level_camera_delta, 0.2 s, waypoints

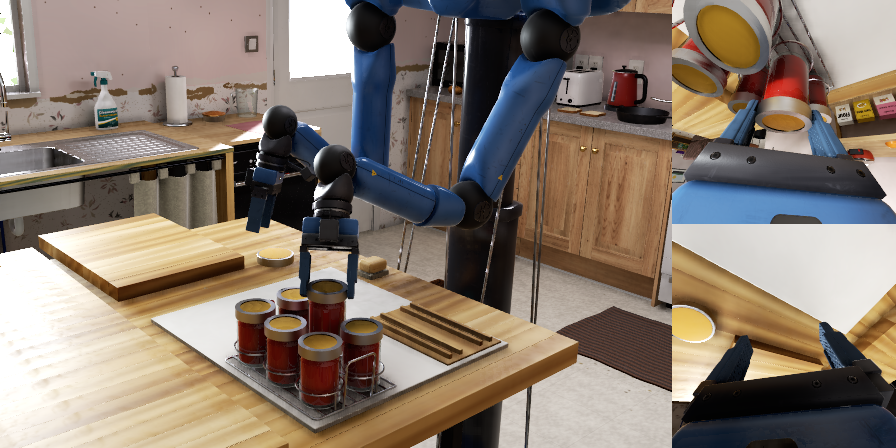R -160 522 1648, -20 96 -18, -12 -21 -97, 94. L -7 517 1263, -5 86 -51, 100 0 -9, 69. Base. Camera 669, 0 30 95, 100 -1 0

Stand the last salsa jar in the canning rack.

R500500500 L500505501499499500482 B500500500
